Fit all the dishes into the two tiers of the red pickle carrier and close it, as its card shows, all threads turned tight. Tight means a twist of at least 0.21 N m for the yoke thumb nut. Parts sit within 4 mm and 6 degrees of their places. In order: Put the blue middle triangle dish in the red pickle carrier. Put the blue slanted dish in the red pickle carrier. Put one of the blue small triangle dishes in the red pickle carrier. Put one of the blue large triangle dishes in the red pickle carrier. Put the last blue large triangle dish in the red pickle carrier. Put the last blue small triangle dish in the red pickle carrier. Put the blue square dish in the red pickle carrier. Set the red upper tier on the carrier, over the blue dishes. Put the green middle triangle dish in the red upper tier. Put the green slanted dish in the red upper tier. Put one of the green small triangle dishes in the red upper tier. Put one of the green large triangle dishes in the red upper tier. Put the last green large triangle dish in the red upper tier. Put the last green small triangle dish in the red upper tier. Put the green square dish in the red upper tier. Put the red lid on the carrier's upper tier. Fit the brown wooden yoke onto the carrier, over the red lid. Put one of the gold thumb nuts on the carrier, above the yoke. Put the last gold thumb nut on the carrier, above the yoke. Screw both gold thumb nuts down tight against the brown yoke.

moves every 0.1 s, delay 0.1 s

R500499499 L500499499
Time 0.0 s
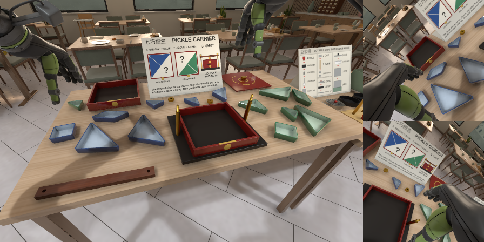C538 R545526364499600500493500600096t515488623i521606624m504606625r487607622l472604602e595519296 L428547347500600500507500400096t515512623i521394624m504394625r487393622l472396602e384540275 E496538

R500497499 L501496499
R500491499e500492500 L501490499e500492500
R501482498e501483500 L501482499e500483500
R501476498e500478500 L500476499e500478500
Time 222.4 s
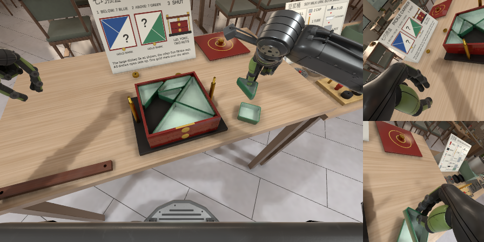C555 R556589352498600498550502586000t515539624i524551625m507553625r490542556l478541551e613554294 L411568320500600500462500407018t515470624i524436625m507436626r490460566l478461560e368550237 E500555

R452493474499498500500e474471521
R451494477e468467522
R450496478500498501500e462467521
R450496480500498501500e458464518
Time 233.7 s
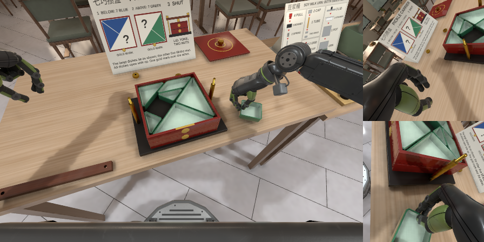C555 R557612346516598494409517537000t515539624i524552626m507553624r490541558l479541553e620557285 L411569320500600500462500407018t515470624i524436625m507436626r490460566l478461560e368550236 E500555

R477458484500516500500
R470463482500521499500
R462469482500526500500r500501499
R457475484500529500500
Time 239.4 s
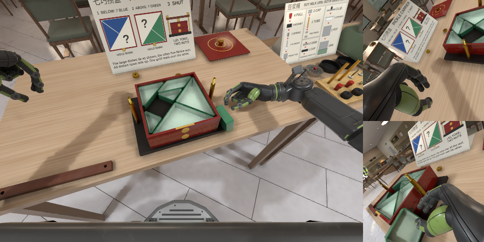C555 R546606344421531447446504584018t515530624i524564626m506564625r490540566l479539560e618581277 L411569320500600500462500407018t515470624i524436625m507436626r490460566l478461560e368550237 E500555

R491503496499498503500
R489504495499498502500
R488504494
R489503494
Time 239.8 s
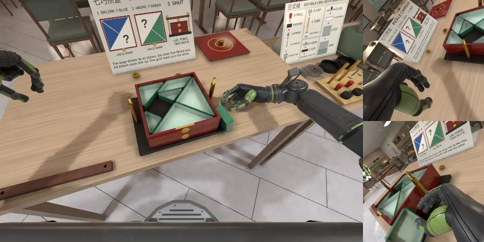C555 R542608342421528445444504583018t515530624i524564626m506564625r490540566l479539560e616583278 L411569320500600500462500407018t515470624i524436625m507436626r490460566l478461560e368550237 E500555

R491502495
R493501496
R494501497
R497501497
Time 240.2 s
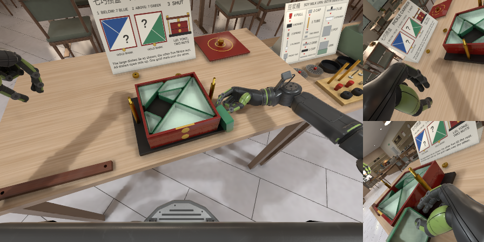C555 R538609341421528445444504583018t515530624i524564626m506564625r490540566l479539560e616584278 L411569320500600500462500407018t515470624i524436625m507436626r490460566l478461560e368550237 E500555

hold
hold
hold
Rt500505500i500494500m500495500
R500499500
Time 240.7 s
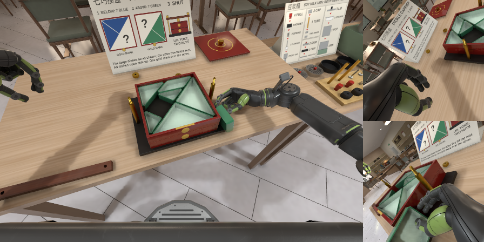C555 R537609340421528445444504583018t515530624i524563626m506563625r490540566l479539560e616585277 L411569320500600500462500407018t515470624i524436625m507436626r490460566l478461560e368550237 E500555

Rt500505500i500494500m500495500
R500499499t500504500i500494500m500495500
Rt500504500i500494500m500495500
Rt500504500i500494500m500494500
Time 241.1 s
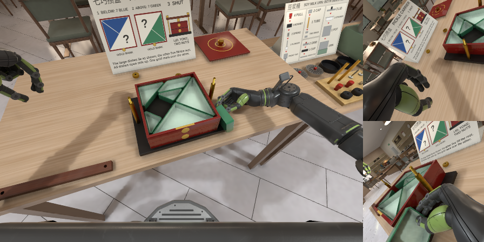C555 R537609340421528445444504583004t515537624i524555626m506556626r490540566l479539560e616585278 L411569320500600500462500407018t515470624i524436625m507436626r490460566l478461560e368550237 E500555

Rt500502500i499497499m500497500
Rt501507498i498495498m500497498r500500499l500500499
Rt502514494i498493496m499495496r500500497l501500497
Rt502520492i498492496m499494496
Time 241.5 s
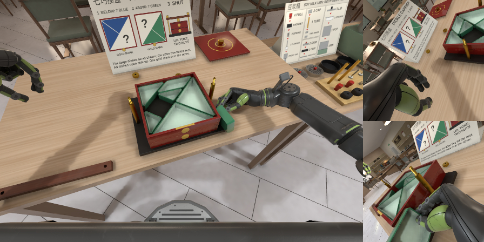C555 R537609340421528445444504583000t515537625i523551626m507552625r490540565l478539559e616585277 L411569320500600500462500407018t515470624i524436625m507436626r490460566l478461560e368550237 E500555

Rr500500497l501501497
Rt502519493i497490496m499492497r500500497
Rt502518493l500500498
Rr500500497l500500498
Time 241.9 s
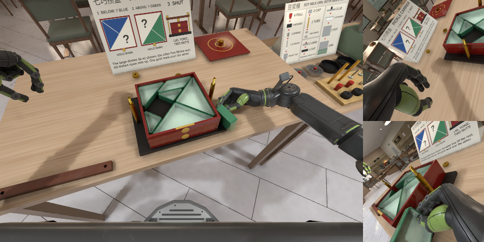C555 R537609340421528445444504583000t515540624i523552626m506553625r490540561l479540556e616585278 L411569320500600500462500407018t515470624i524436625m507436626r490460566l478461560e368550237 E500555

hold
Rm500491496r500501497l500501498
R501499500
R503497500
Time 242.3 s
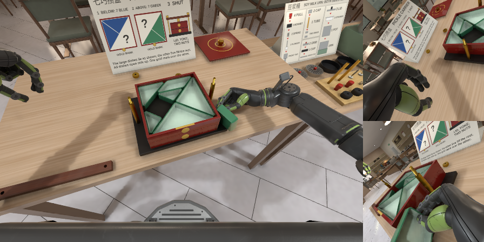C555 R537609340421528445444504583000t514539624i523552626m505553625r490541558l479541553e616585278 L411569320500600500462500407018t515470624i524436625m507436626r490460566l478461560e368550237 E500555

R505495501r499501498l500501498
R506493502
R507492502
R509491503
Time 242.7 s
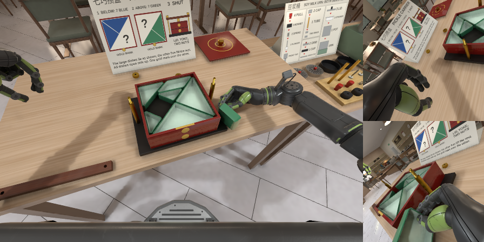C555 R539608341421528445444504583000t514539624i523552626m506553626r490542556l478542551e616584278 L411569320500600500462500407018t515470624i524436625m507436626r490460566l478461560e368550237 E500555

R509492504
R509493504
R507495502
hold
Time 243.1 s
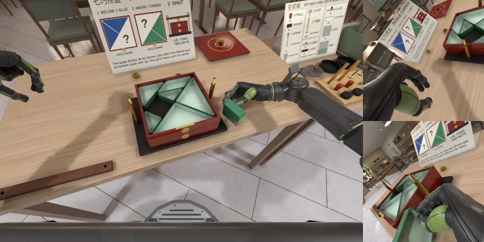C555 R543605343421528445444504583000t514539624i523552626m506553626r490542556l478542551e617583278 L411569320500600500462500407018t515470624i524436625m507436626r490460566l478461560e368550237 E500555

hold
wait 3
R499499499
hold
hold
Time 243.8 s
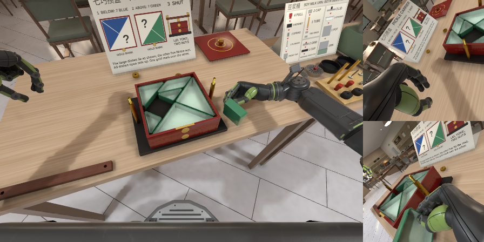C555 R543605343421528445444504583000t514539624i523552626m506553626r490542556l478542551e617582278 L411569320500600500462500407018t515470624i524436625m507436626r490460566l478461560e368550237 E500555

hold
R504496504501501496500
R508493508502502491500
R509492510504503486500
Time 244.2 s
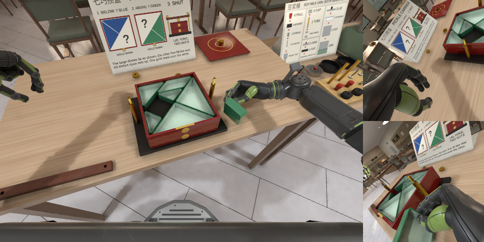C555 R544604344422531446445505583000t514539624i523552626m506553626r490542556l478542551e617582278 L411569320500600500462500407018t515470624i524436625m507436626r490460566l478461560e368550237 E500555

R508494510505503484500e507478504
R507494509505503483500
R506494508505504482500
R505495508505504482500
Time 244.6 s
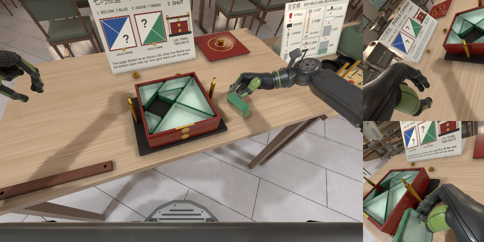C555 R547602349430553452451512586000t514539624i523552626m506553626r490542556l478542551e620573280 L411569320500600500462500407018t515470624i524436625m507436626r490460566l478461560e368550237 E500555

R504496508505503482500m500490494r500501500
R504496507505503482500
R504496507505504482500
R503496506505504482500
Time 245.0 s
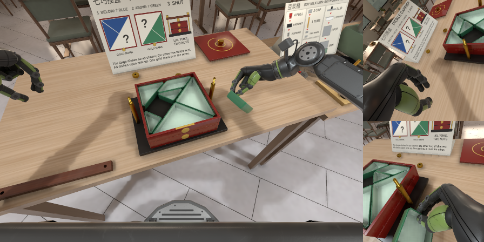C555 R549602353445573460460518590000t514539624i523552626m507553625r490542556l478542551e620566282 L411568320500600500462500407018t515470624i524436625m507436626r490460566l478461560e368550237 E500555

R502496506505503482500
R502497506505503483500
R501497506505503483500
R501497505505503482500
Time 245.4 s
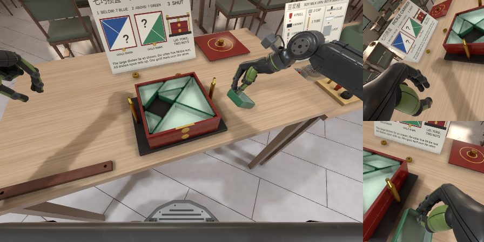C555 R551602356465588469470521593000t514539624i523552626m507553625r490543556l478542551e619560285 L411568320500600500462500407018t515470624i524436625m507436626r490460566l478461560e368550237 E500555

R500496505505503482500
R499495504505503483500e491485512
R499495503505504483500
R498494502505503484500
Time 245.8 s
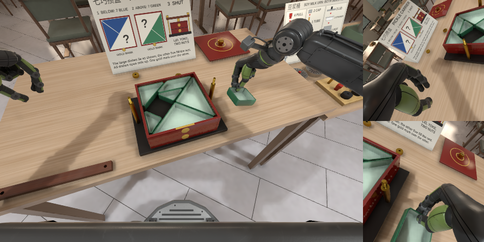C555 R552601359488597477480521596000t514539624i523552626m507553625r490543556l478542551e616555290 L411569320500600500462500407018t515470624i524436625m507436626r490460566l478461560e368550237 E500555

R497494501504502487500
R499495500502501493500
hold
hold
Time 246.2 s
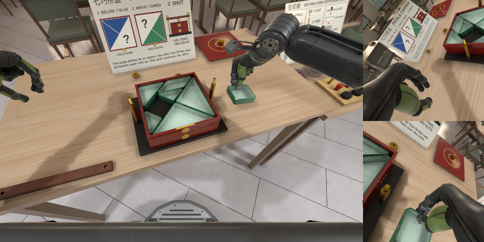C555 R552600360502598482486519597000t515539624i523552626m507553625r490543556l478542551e612552294 L411569320500600500462500407018t515470624i524436625m507436626r490460566l478461560e368550236 E500555

hold
hold
R500492498
R499485496500501500500
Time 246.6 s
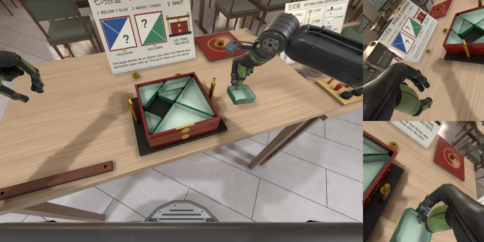C555 R551599360502598481486519597000t515539624i523552626m507553625r490543556l478542551e612552294 L411569320500600500462500407018t515470624i524436625m507436626r490460566l478461560e368550236 E500555

R496479493500502500500
R493476490500503500500
R487474485501505500500
R482476480501507500500
